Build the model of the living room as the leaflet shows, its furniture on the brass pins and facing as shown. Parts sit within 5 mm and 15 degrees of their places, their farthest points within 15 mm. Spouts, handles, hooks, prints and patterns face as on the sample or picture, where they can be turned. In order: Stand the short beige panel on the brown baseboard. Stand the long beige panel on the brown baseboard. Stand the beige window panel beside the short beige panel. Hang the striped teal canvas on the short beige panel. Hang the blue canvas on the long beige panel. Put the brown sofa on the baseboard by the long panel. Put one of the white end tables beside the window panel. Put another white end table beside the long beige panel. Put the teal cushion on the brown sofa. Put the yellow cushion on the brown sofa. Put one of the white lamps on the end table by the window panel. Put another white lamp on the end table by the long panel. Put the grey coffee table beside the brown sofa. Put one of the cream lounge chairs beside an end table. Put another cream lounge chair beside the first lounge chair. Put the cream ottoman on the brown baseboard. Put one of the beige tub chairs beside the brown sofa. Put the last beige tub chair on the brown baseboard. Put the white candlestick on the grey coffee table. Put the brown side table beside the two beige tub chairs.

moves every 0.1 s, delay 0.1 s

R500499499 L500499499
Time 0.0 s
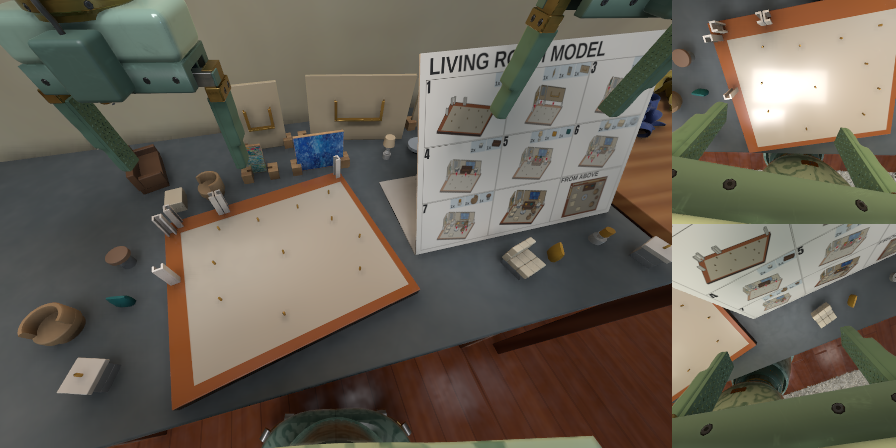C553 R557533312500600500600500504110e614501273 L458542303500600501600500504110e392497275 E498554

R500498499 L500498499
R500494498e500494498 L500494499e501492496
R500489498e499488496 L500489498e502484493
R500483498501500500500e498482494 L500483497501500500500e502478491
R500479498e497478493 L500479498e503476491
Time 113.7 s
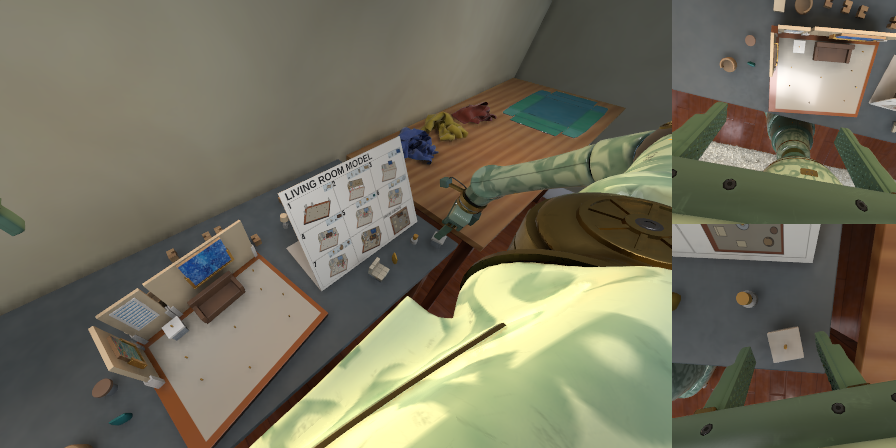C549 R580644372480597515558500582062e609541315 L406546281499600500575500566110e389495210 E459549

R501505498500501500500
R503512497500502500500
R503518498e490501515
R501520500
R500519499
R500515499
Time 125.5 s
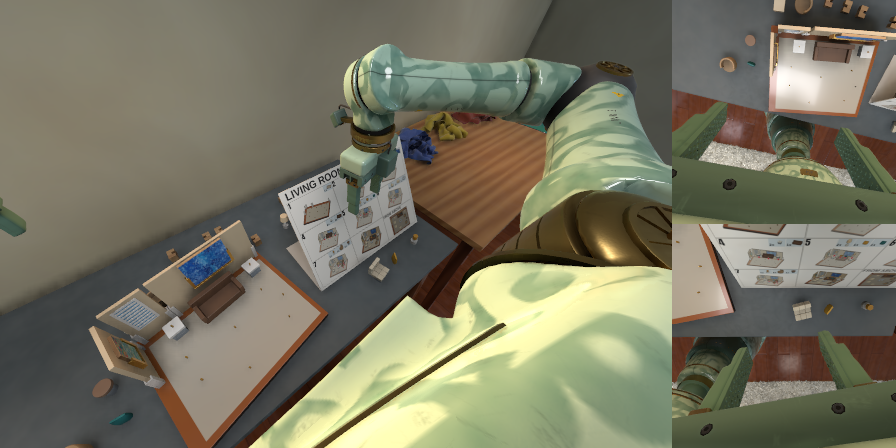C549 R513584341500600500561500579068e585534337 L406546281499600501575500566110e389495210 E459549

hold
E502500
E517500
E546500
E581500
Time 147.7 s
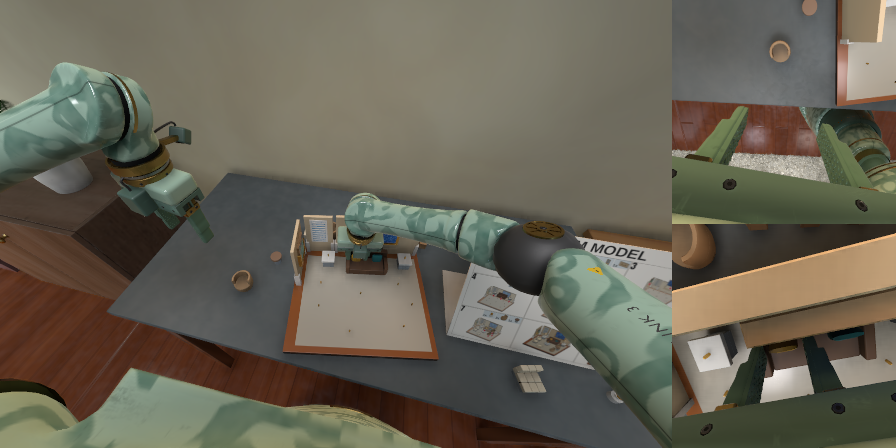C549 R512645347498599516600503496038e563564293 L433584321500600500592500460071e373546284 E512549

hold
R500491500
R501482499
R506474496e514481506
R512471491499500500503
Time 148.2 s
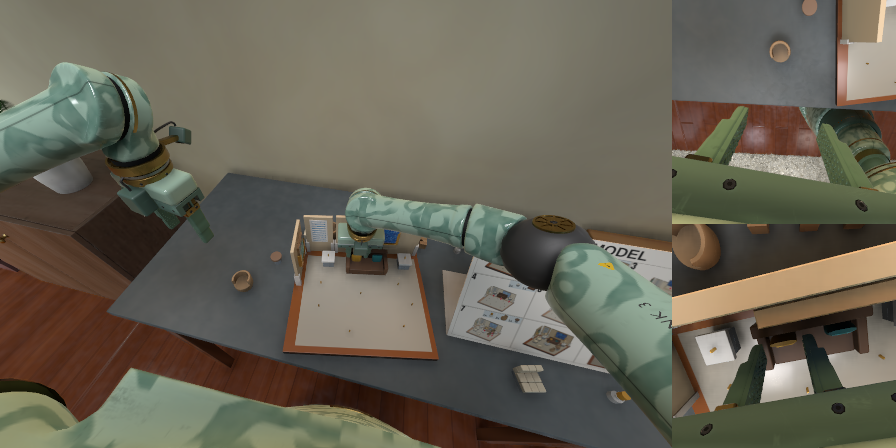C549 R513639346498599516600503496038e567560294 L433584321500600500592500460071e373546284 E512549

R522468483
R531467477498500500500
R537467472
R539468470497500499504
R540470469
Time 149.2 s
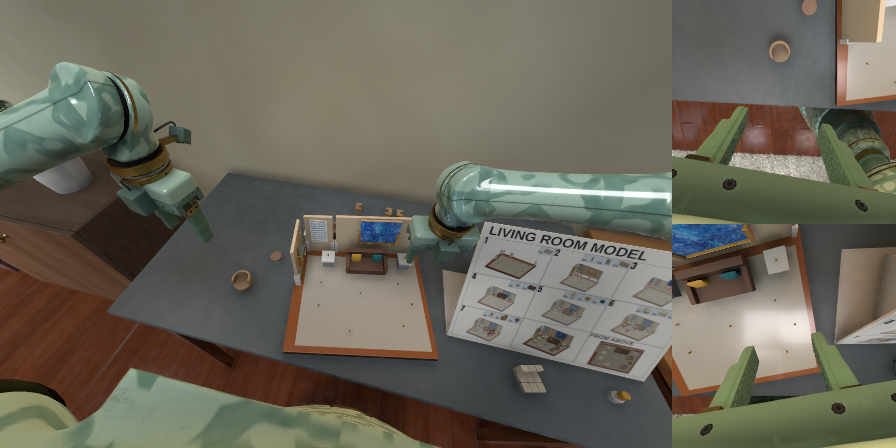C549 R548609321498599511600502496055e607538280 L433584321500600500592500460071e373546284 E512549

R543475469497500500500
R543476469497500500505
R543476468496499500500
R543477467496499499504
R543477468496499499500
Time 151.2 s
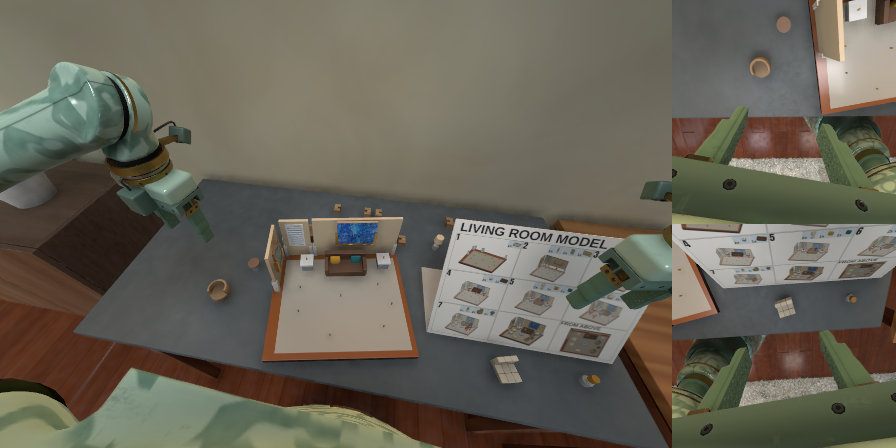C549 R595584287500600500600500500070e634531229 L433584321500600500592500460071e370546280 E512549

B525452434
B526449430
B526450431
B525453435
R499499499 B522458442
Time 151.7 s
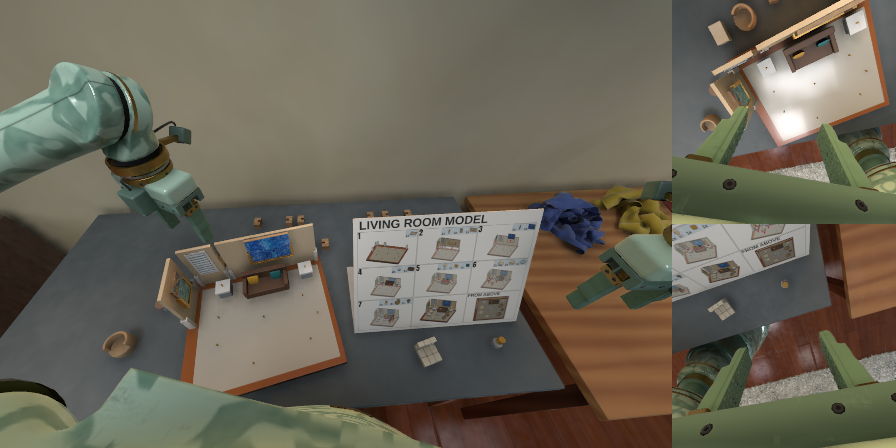C549 R595584287500600500600500500070e632531229 L433584321500600500592500460071e368546280 E512549

B519465451
B514474463
B509484477
B504493491
hold
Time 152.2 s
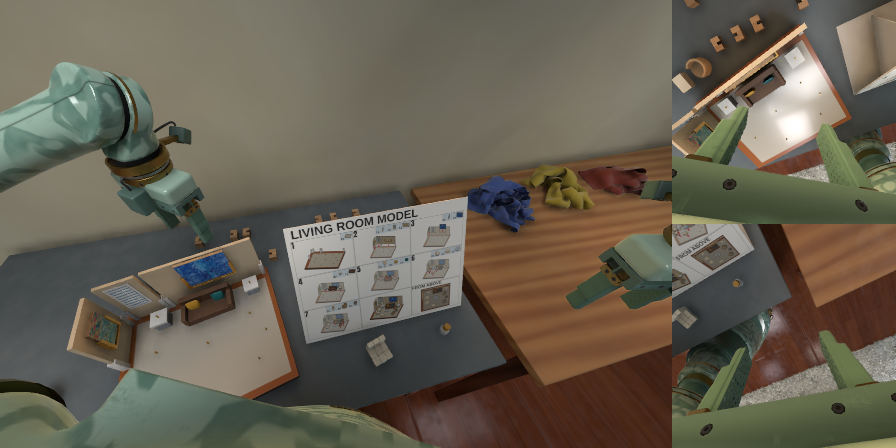C549 R594584287499600500600501500070e635531227 L433584321499600500592501460071e372546284 E512549

hold
hold
hold
hold
hold
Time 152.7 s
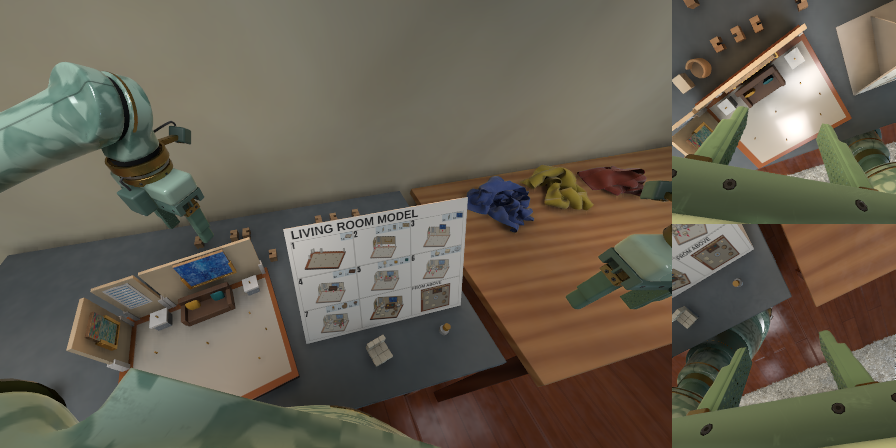C549 R595584287500600500600500500070e635531227 L433584321500600500592500460071e373546284 E512549

L500501501
L504505506501500500500
L510512513502501499497
L516520522502501499500
L520525529503501498500
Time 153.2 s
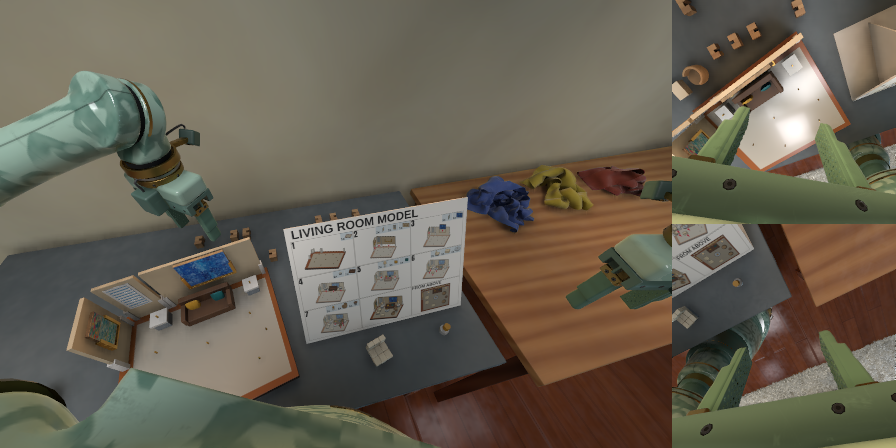C549 R595584287500600500600500500070e636531227 L436587325500600502592500460068e374549286 E512549

L524529533504501498500
L525531535505501498496
L527532535506501498500
L527533535506501497494e530535513
L528532534507502497500
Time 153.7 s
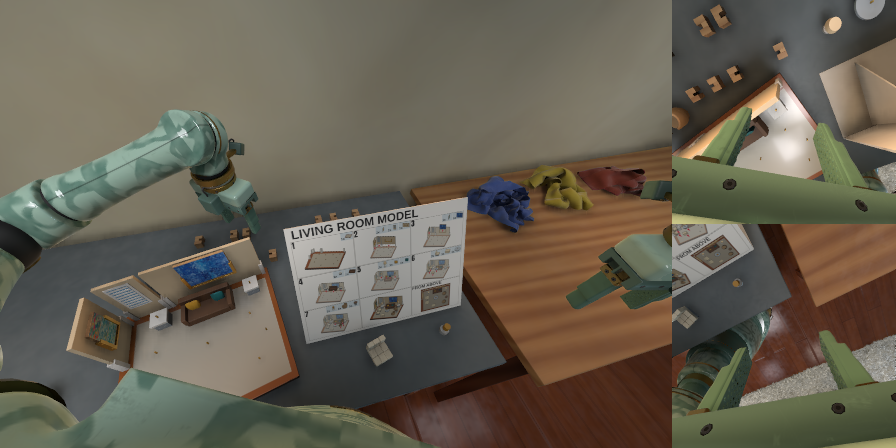C549 R595584287500600500600500500070e636531227 L450605344504600509591500458058e390566297 E512549

L530533533507502496495
L531533531508501496500
L531535528508501497500
L530538524508502497500
L529540521507502497500
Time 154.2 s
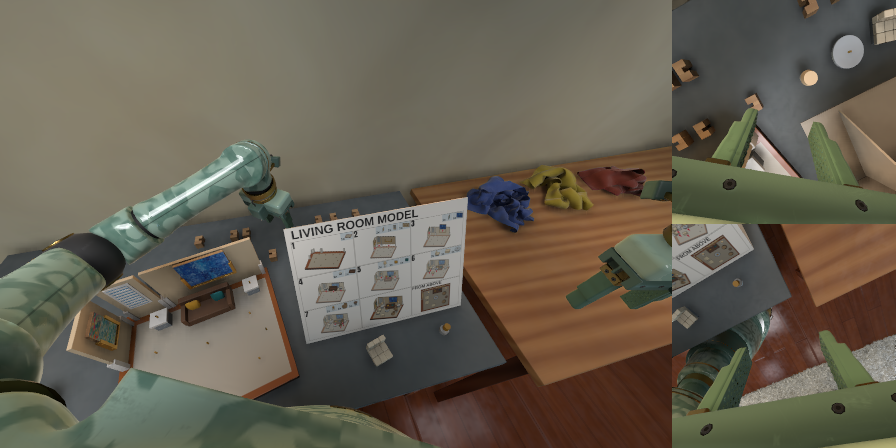C549 R595584287500600500600500500070e636531227 L464621358509598519589500455053e403578300 E512549

L524539517506501497500
L520537513505501498500
L514530509504501498500
L508521505
L503510502
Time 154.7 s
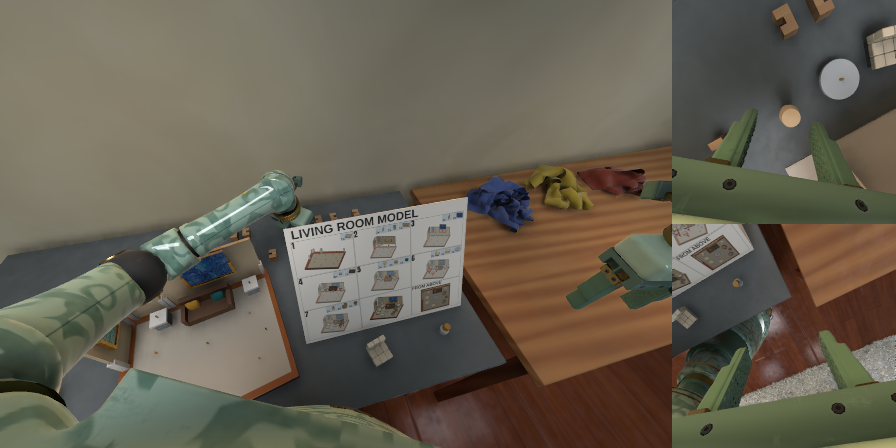C549 R595584287500600500600500500070e636531227 L475640365514596526588500453053e416589299 E512549

L501503500
hold
hold
L501501499500505500500
L503504498500510500500
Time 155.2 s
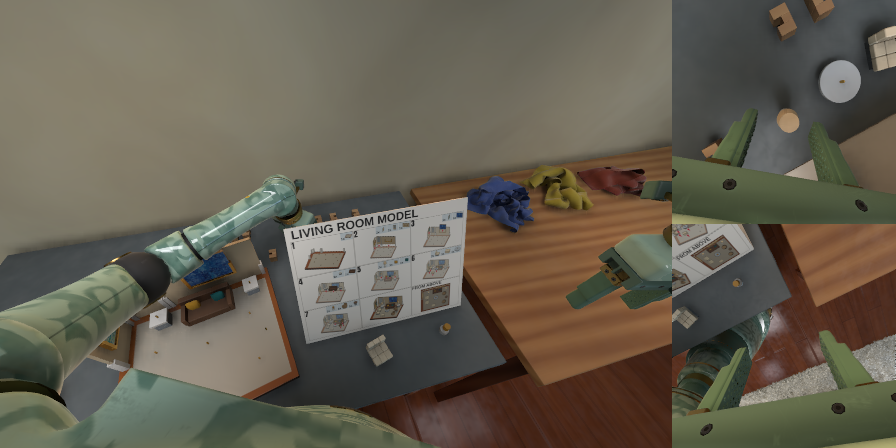C549 R595584287500600500600500500070e636531227 L475641365514595526588500453053e417589298 E512549

L505510498500513500500
L506515497500513500500
L504519498500509500500
L501519499
L499518499
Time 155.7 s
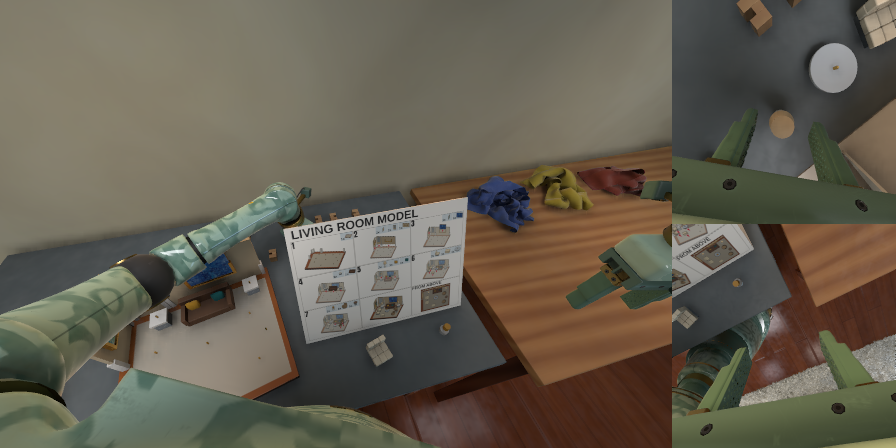C549 R595584287500600500600500500070e636531227 L477650364519596523577500437053e419591298 E512549

L499514499
L500508500
hold
hold
L500499500500501500468
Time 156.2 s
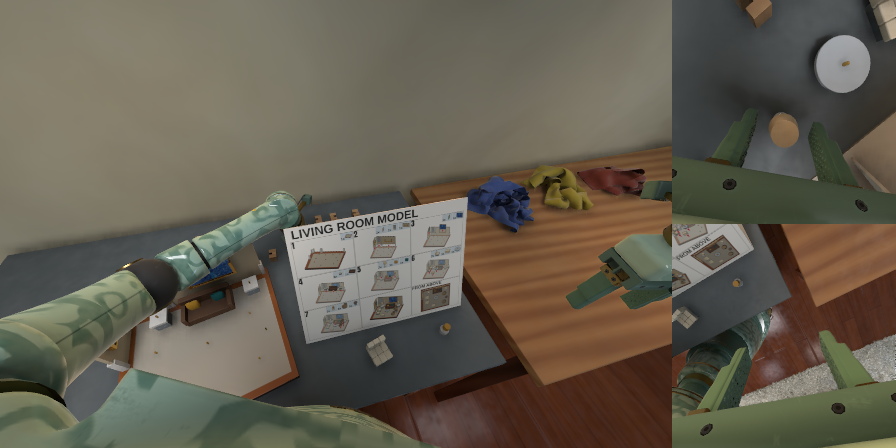C549 R595584287500600500600500500070e636531227 L477654364519596523578500437053e420592297 E512549

hold
hold
hold
hold
L500500499500500500493
L500500499500500500504
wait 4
L498491500
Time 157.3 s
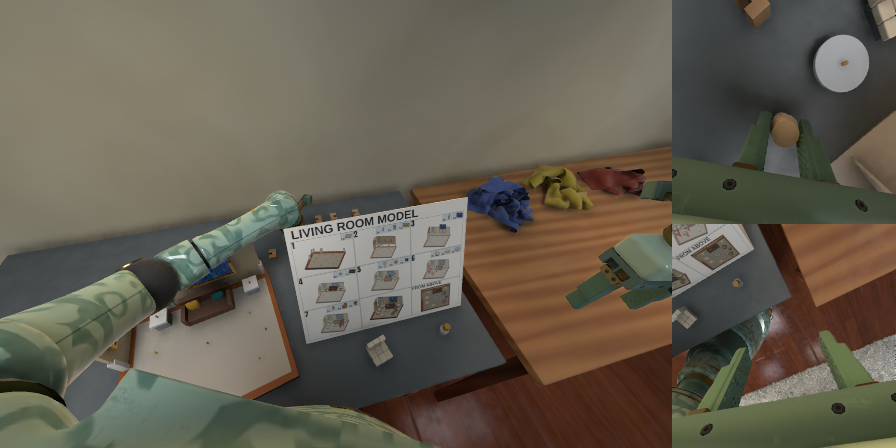C549 R595584287500600500600500500070e636531227 L477653364519596523577500436026e420592297 E512549

L497482500
L497470500
L496463500
L496460500
L496464500
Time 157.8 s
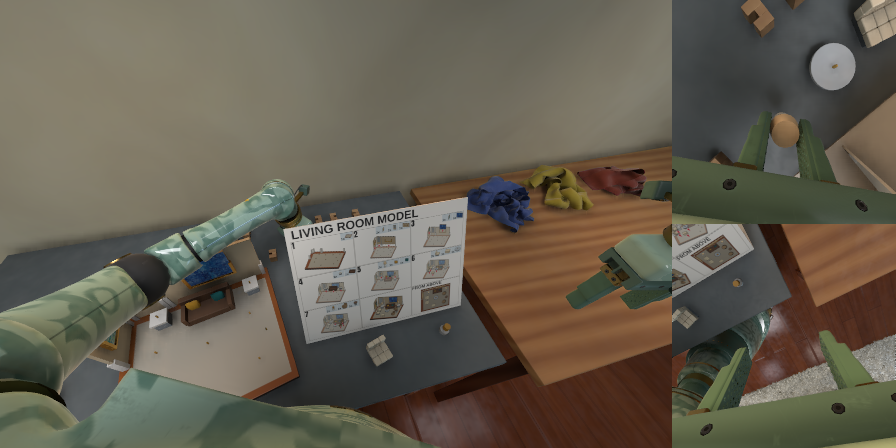C549 R595584287500600500600500500070e636531227 L476643364519595523577500436026e416589298 E512549

L497472500
L498480500
L499489500
hold
hold
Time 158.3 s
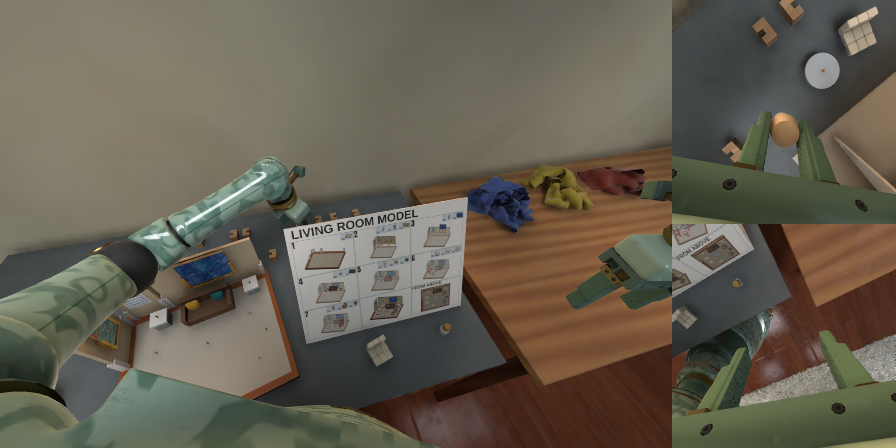C549 R595584287500600500600500500070e636531227 L475630364519596523577500436026e413584301 E512549

hold
L498490498500498500500
L494479495500496500500
L485470491500492500500
L476467486500487500500
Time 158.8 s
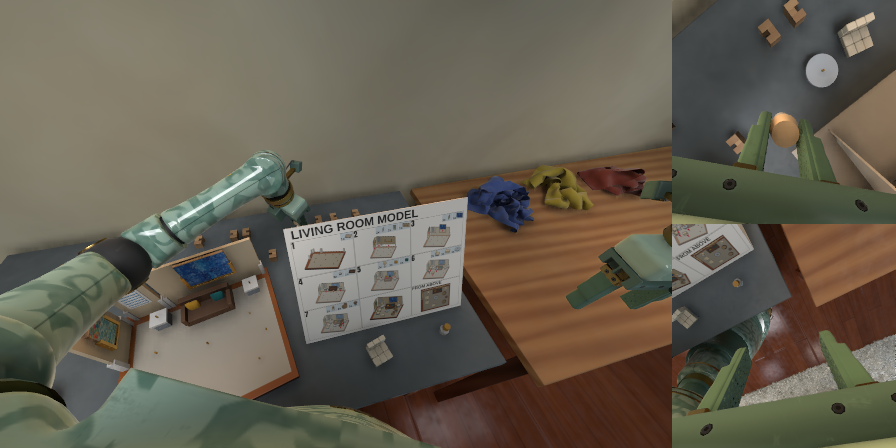C549 R595584287500600500600500500070e636531227 L473624363518596524580500439026e411583301 E512549

L469467482500484500500
L467472479500483500500
L466476478499482500500
L466479478499481500500
L464480477499481500500
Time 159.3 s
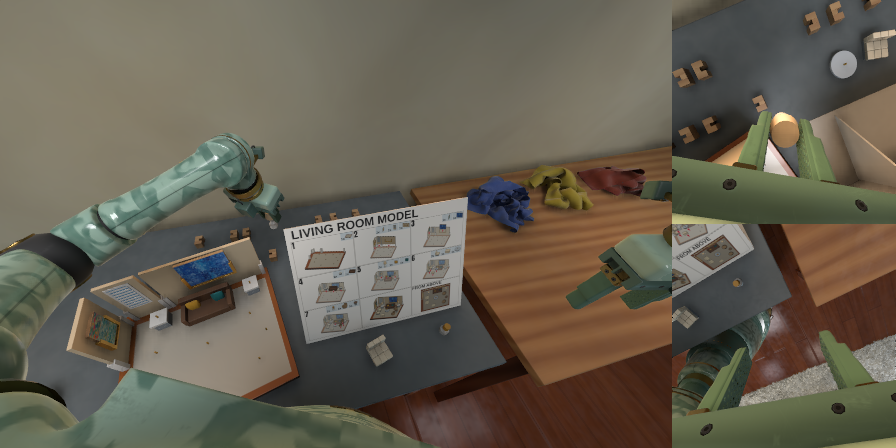C549 R595584287500600500600500500070e636531227 L455608352510595529595500469026e392572295 E512549

L463482475499481500500
L460485471499481500500
L458488468499482501500
L457493464499484501500
L457499462499486500500
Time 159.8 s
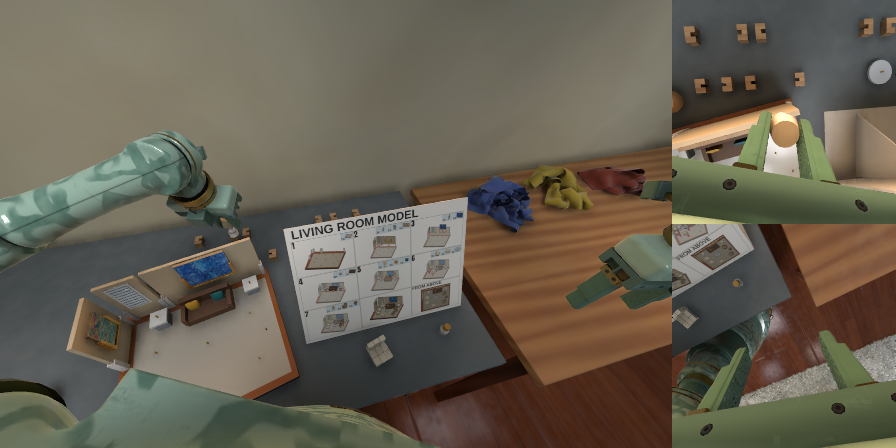C549 R595584287500600500600500500070e636531227 L437602339501595530600500498026e378561285 E512549

L458506461499488500500
L459512461500490500500
L460517464500491500500
L460520466499491500500
L460523471499490500500
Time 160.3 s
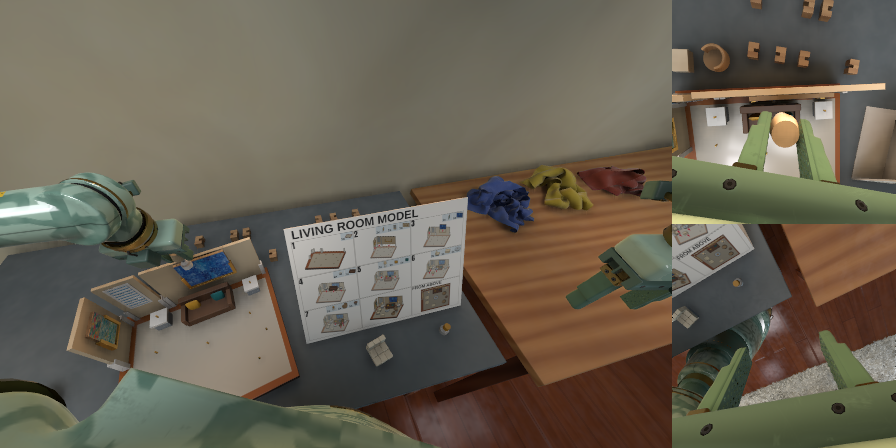C549 R595584287500600500600500500070e636531227 L415607320495595530598500518026e364534263 E512549

L459527475500489500500
L459532478500488500500
L461536481500488500500
L468537485500490500500
L477536489500493500500
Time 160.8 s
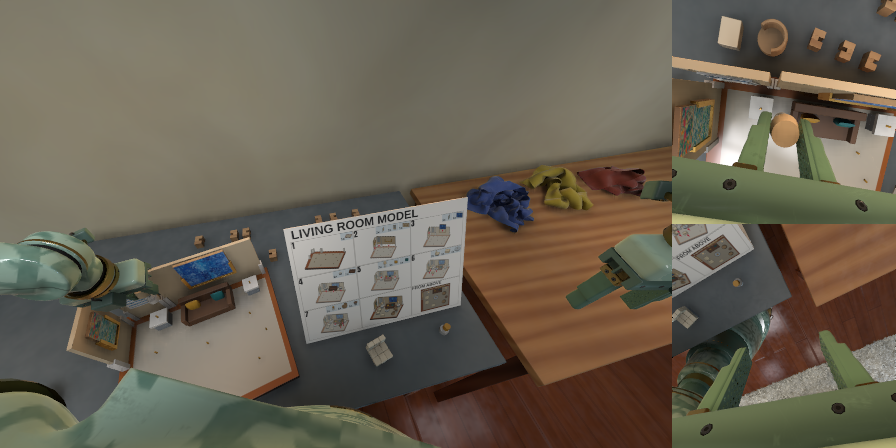C549 R595584287500600500600500500070e636531227 L393625308489595528592500538026e364521255 E512549

L487530493500496500500
L494522497500498500500
L498511499
hold
hold
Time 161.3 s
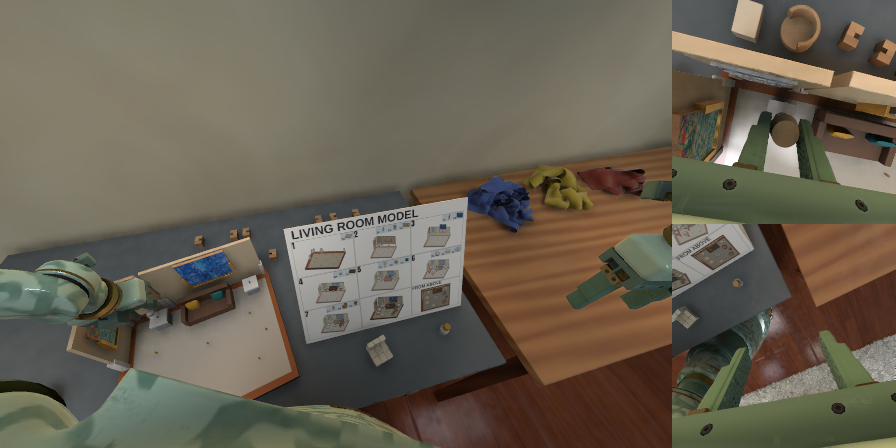C549 R595584287500600500600500500070e636531227 L389635306488595527591500542026e363527257 E512549

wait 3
L500502500
L499504501
L499506501500500499500
L499506500
L499505500
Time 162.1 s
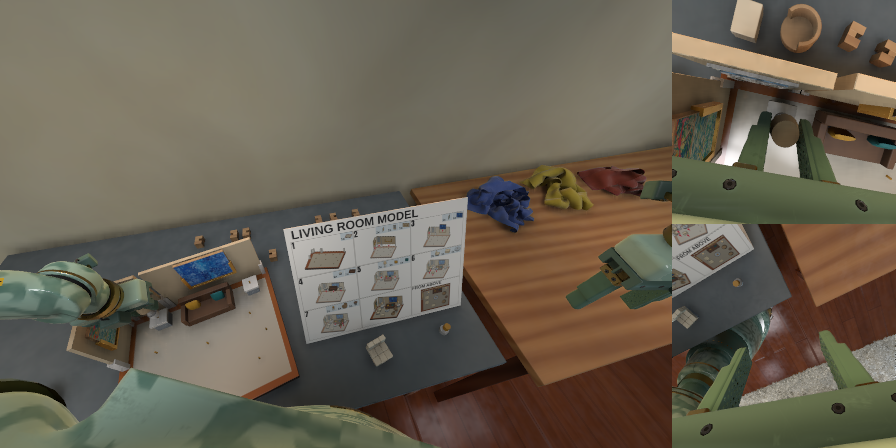C549 R595584287500600500600500500070e636531227 L389637306488595527591499542026e363528258 E512549

L499505500
L500505500
L500506500
L500508500
L500508500
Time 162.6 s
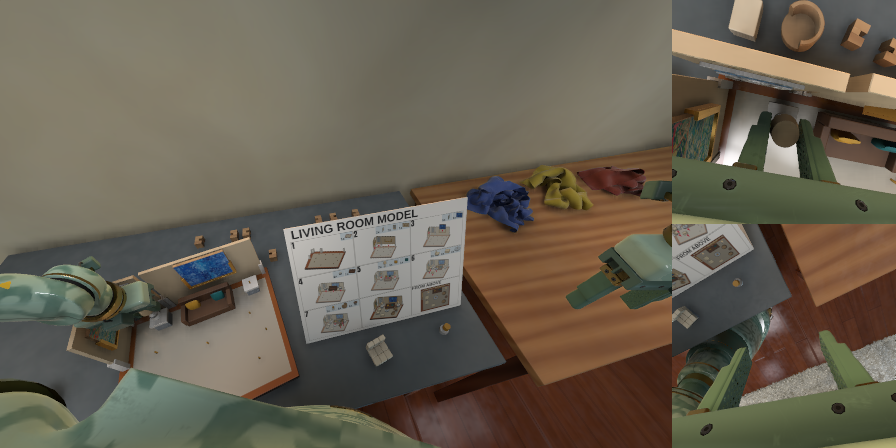C549 R595584287500600500600500500070e636531227 L389639306488595528591499542026e363530259 E512549

L500509500
L499509501
L499510501
L499511501
L499501501
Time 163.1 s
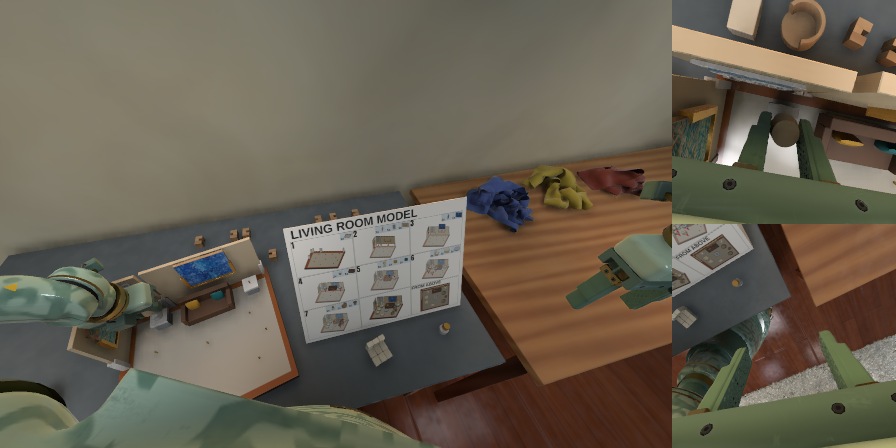C548 R594584287500600500600500500070e635531228 L388641307488595528591499542026e363532260 E512549

L499501500
hold
hold
hold
hold
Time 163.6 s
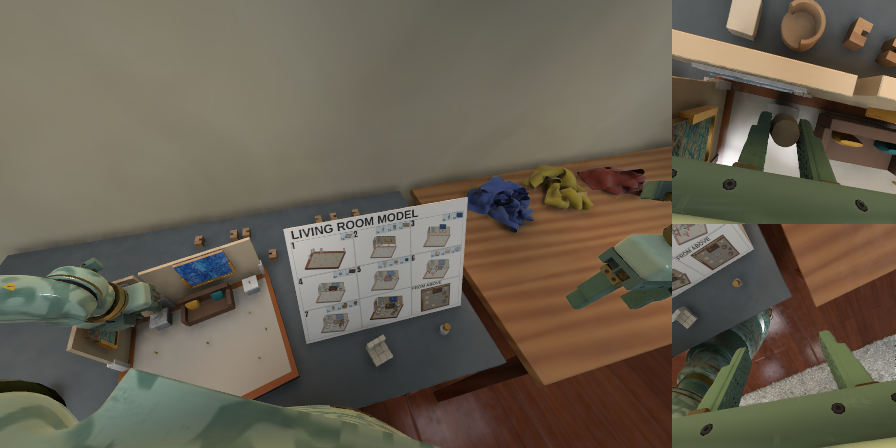C549 R595584287500600500600500500070e636531227 L389641307489595528591499542026e363531259 E512549

L499500500
hold
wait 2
L500500500500500500512
hold
L500500500
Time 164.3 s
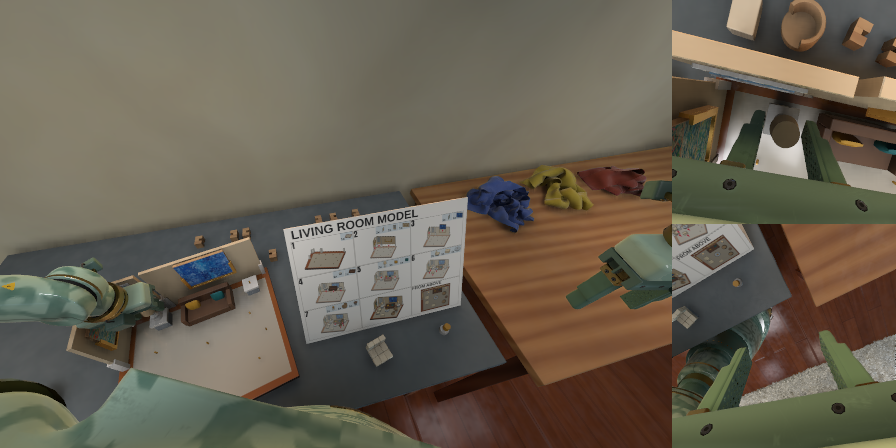C549 R595584287500600500600500500070e636531227 L389641307489596527591499542038e363531259 E512549

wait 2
L501493499
L501485499
L501476499
L503471500499501500500
L510466503498506499500
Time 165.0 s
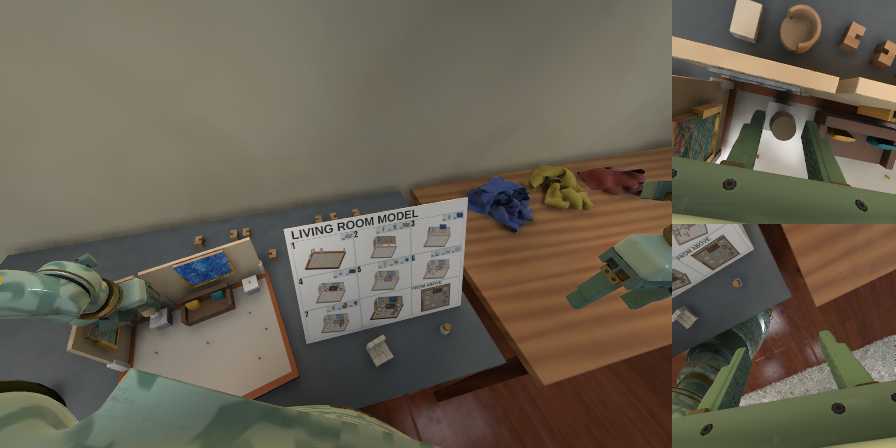C549 R595584287500600500600500500070e636531227 L389634306489596527591499542038e364524257 E512549

L518463505496512499504
L523465506495515499500
L526468507494516499504
L526471508494516498500
L527472508494516499510
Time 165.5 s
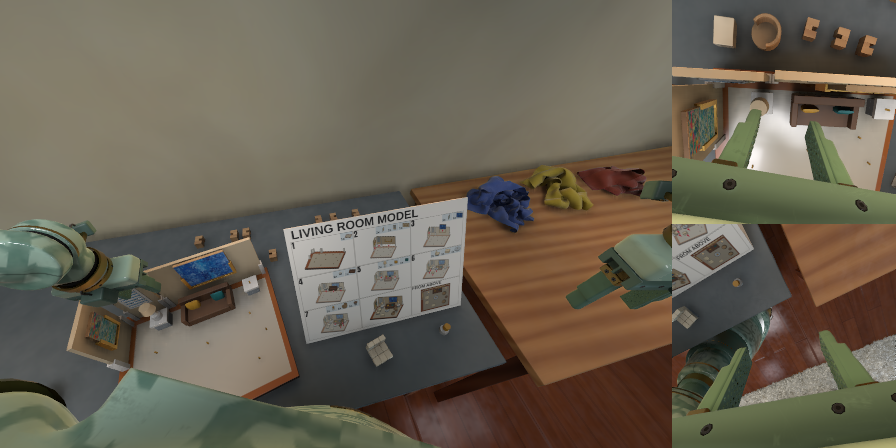C549 R595584287500600500600500500070e636531227 L398617309495597522597500523046e366515256 E512549

L529471510494516499500e499506506
L531470510494517500511e498515510
L533469511494517500500e497525516
L535470511494516500503e496542522
L529475510495513500500e498562524
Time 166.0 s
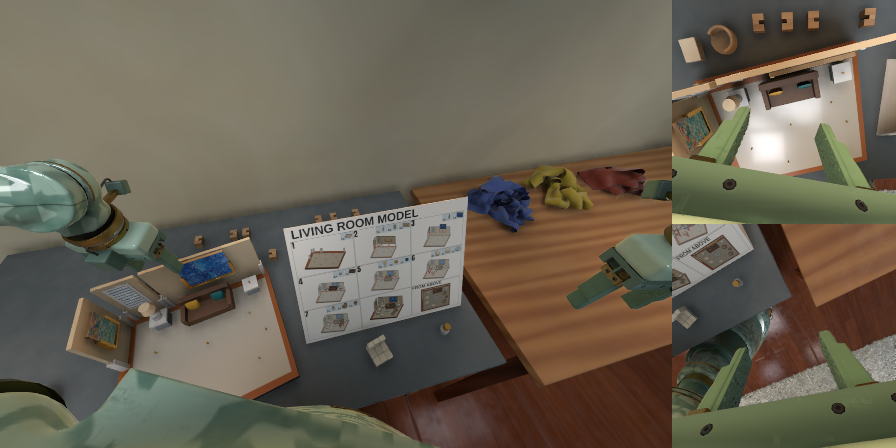C549 R595584287500600500600500500070e636531227 L414601314501599512600500493067e365519260 E512549

L520481507496509501500
L516484506497508501500
L518484507497509501500
L523482508496511501500
L522483507496511502500
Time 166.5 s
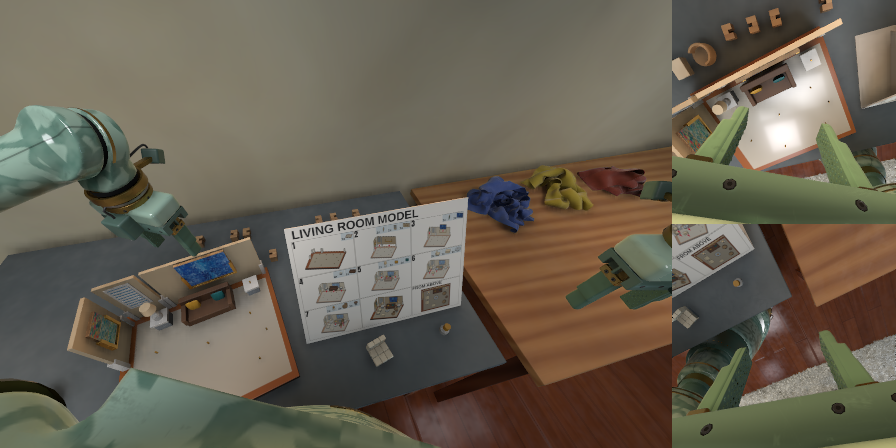C549 R595584287500600500600500500070e636531227 L426591318502600504596500473070e369552273 E512549

L516486505497509502500
L509491503499506501500
hold
L501499500
hold
